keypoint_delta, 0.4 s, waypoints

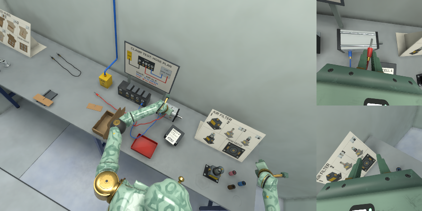R 803 889 226, 58 60 55, 47 30 -83, 42. L 261 1015 636, 49 78 39, 75 -14 -65, 13. Base. Camera 2064, 14 83 54, 99 -17 0

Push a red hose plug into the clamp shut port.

R500500500 L516624426464505533477502507
